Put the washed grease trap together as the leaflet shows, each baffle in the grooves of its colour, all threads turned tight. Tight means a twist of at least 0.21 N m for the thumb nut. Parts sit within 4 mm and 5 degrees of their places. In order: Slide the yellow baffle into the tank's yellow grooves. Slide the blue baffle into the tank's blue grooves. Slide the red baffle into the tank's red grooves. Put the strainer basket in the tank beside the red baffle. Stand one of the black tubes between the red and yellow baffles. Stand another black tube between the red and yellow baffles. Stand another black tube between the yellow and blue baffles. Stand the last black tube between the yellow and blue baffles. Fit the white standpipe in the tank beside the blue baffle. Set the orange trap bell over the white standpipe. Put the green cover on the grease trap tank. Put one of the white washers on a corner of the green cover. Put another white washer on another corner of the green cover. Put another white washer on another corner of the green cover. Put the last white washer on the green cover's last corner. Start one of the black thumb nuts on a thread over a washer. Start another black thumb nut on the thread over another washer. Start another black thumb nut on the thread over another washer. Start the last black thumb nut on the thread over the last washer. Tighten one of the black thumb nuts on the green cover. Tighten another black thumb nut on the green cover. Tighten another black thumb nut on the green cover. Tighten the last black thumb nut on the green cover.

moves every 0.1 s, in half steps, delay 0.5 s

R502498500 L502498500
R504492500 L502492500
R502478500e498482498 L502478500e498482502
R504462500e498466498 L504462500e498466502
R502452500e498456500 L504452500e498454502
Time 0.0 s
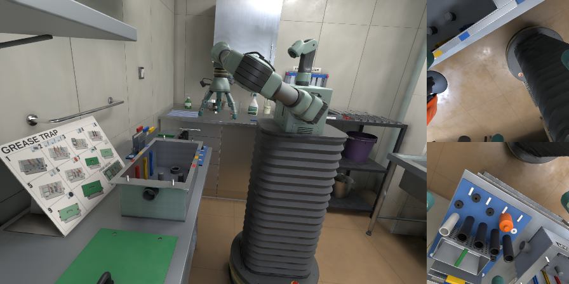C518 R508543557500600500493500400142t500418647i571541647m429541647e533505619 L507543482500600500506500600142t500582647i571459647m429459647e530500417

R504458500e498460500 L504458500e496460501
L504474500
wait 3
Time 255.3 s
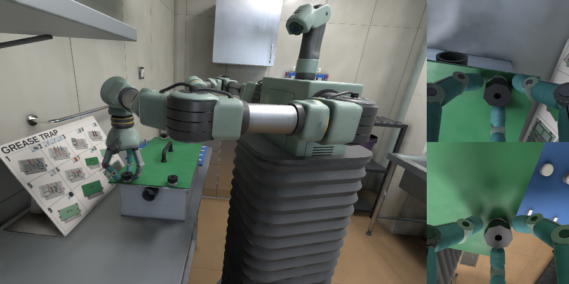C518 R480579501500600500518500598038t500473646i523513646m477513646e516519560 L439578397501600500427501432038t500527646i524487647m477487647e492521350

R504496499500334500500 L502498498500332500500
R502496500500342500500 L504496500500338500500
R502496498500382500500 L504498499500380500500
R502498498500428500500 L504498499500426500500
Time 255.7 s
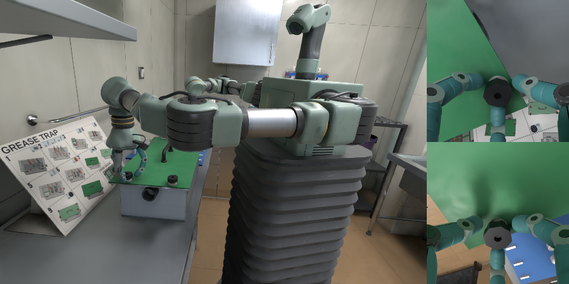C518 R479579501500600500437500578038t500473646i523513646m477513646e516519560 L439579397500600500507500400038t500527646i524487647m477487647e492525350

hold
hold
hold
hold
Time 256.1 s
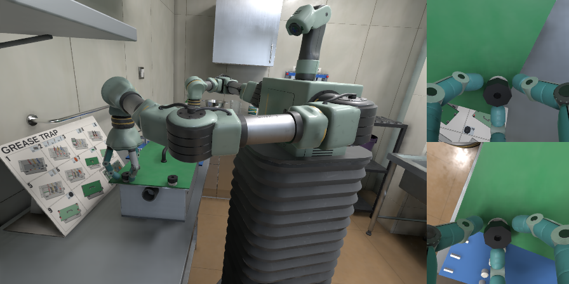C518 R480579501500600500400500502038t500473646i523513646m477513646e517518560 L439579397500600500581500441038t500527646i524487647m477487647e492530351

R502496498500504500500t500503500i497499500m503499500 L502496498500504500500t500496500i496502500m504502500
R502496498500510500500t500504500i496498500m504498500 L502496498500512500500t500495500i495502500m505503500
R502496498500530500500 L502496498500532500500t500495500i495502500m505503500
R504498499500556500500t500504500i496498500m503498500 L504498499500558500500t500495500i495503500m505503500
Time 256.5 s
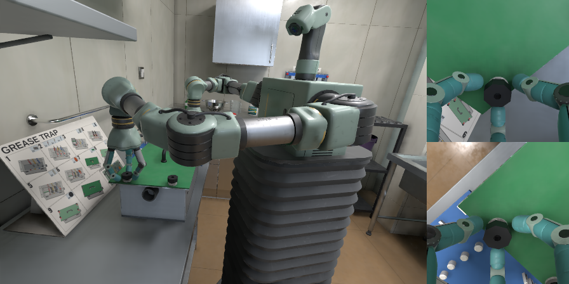C518 R480579501500600500404500471038t500473646i523513646m477513646e517518560 L439579397500600500595500469038t500527646i524487647m477487647e492532351

R504498499500594500500t500504500i496498500m504498500 L504498499500594500500t500501500i495503500m505503500
R504498499500626500500t500499500i496498500 L502498498500628500500t500499499i498502499m503501499
R502498498500648500500t500502499i496498498m504498498 L502498498500650500500t500491496i490507494m512506493
R502498498500658500500t500510496i486493493m513492493 L504498499502662500500t500482492i481512488m521510487e498478502
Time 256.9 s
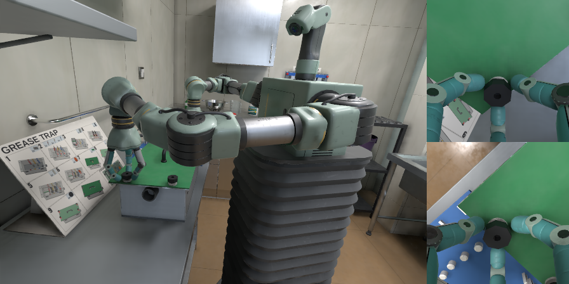C518 R479579501500600500404500473034t500475646i521512646m479512646e517518560 L439579397500600500595500468032t500524647i521488647m479488647e492531351

R502498500500662500500t500518492i478489487m521486487e498500498 L504498499502666500500t500478490i475516484m526513484
R504496500500664500500t500519491i475488485m524485485 L504496499502670500500t500480490
R504496499500664500500 L504496499500670500500
R504496499500664500500 L504496499500670500500t500483492i480516487m524509487
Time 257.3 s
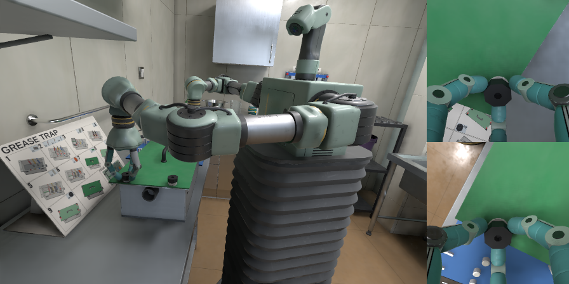C518 R480579501500600500401500511028t500478647i519510647m481512647e516519560 L439578397500600500575500434028t500523647i518488648m481491648e492529351

R504496499500666500500i475490485m523484485 L504496499500670500500t500485493i482516488m523508488
R504496499500666500500 L504496499502670500500t500483492i480517487m525509487
R504496499500666500500 L504496499502670500500t500481490i477518484m527510484
R504496497502664500500e496498498 L506496499502670500500
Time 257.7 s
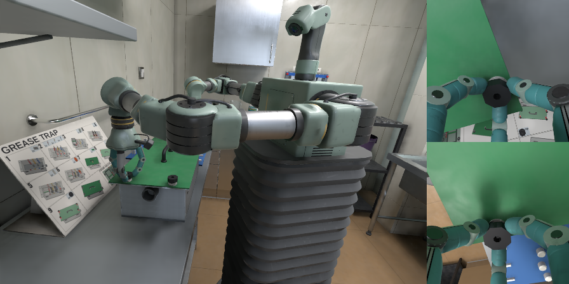C518 R479579501500600500441500581024t500480645i518507646m483512646e516519560 L439579397501600500500500400024t500520646i516488646m482492646e492525350

R504496497502664500500 L506496499500670500500i477518484
R504496497502664500500 L506496497500670500500m527510485
R504496497500664500500i474491485m522484485 L504496497500670500500
R504496497500664500500 L504496497502670500500
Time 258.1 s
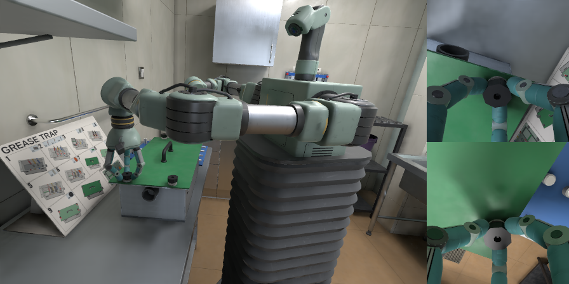C518 R479579501500600500523500597024t500481645i518507646m483512646e517520560 L439579397501600500422500437024t500520646i517488646m482492646e492520350

R504496497500666500500 L504496497502668500500e497490510
R502496496500666500500 L504496497502668500500
R503496494500666500500 L502496496500670500500i477518484m527509485
R502496496500664500500 L502496496500670500500
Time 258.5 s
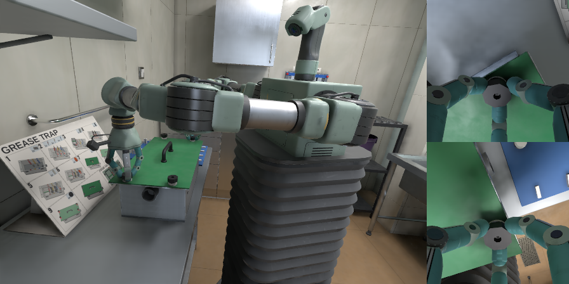C518 R479579501500600500589500546024t500481645i518507646m483512646e517520560 L439579397500600499402501520024t500520646i517489646m482492646e492516350

R502496496502664500500 L502496496500670500500
R500496496502664500500i474492485e497500496 L502496496500670500500
R500496496502664500500 L502496496500670500500
R500496496500664502500 L502496498500670500500
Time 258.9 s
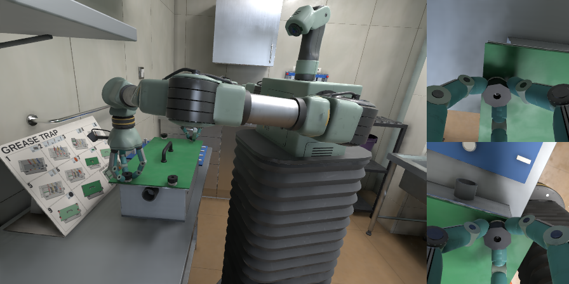C518 R480579501500600500593499463024t500480645i518507646m483512646e517521560 L439579397500600500453500589024t500520646i517489646m483492646e492514351

R500496496500664502500 L502496498500670500500
R500496498500658502500 L502496498502662500500
R500496498500618500500 L502496498502620500500t500481491i477519484m527508485
R500496498500572500500 L502496498500572500500
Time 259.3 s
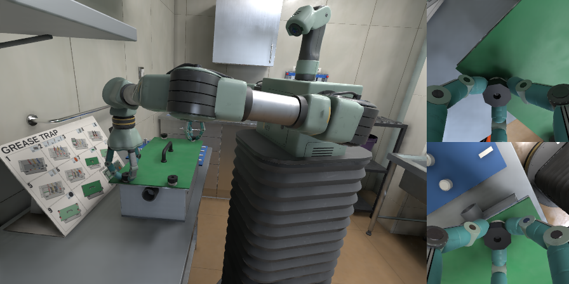C518 R480579501500600500533500406024t500480645i517508646m483512646e517522560 L439579397500600500539500592024t500520646i517489646m483492646e493511351

L502496498500532500500
hold
hold
hold
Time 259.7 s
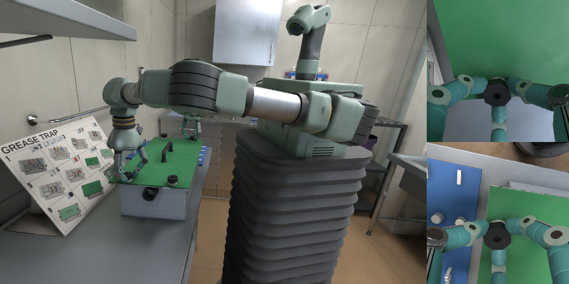C518 R480579501500600500451500413024t500480645i517508646m483512646e516522560 L439579397500600500596500529024t500520646i518489646m483492646e493509352

hold
R500496500500496502500t500513494i481493490m518488490 L504496500500498500500t500485493i481513489m519508490
R500496500500492502500t500505498i493498497m506496497 L504496500500494500500t500495498i493504497m507503497
R500496500500474502500t500499500i501500500m499500500 L504496500500476500500t500501500i500499500m499500500e498512504
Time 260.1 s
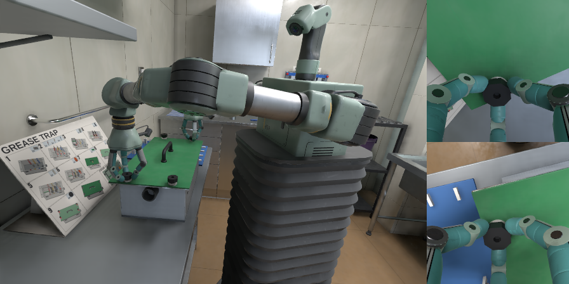C518 R480579501500600500426500432024t500480645i517508646m482511646e516523560 L439579397500600500600500498024t500520646i519490647m484491646e493508352

R500496500500452500500t500498500i502501500m498501500 L502496500500454500500t500502500i501499500m498499500
R500496500500414500500t500497500i502501500m498502500e496492498 L502498500500414500500t500503500i502499500m497499500e497512506
R502496498500378500500t500497500i502502500m498502500 L502498498500378500500t500504500i503498500m497499500
R502496498500354500500 L504498499500352500500t500504500i503497500m495498500
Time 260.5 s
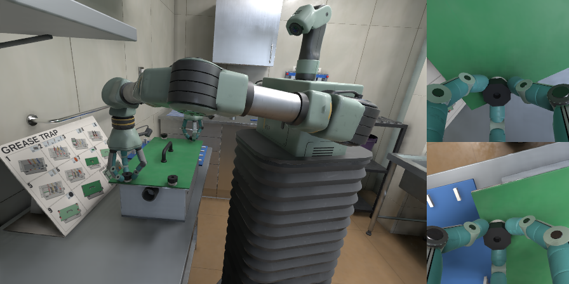C518 R480579501500600500426500433024t500480646i517508646m482511646e516523560 L439579397500600500600500498025t500520646i519491647m484490646e493508352

R504496497500340500500 L504498497500338502500e496518501
R504498499500336500500t500500499 L504498497500334502500m498499500
R504498499500334500500 L504498499500332500500
R502498498500334500500t500499500i502501500m499500500 L504498499500330500500
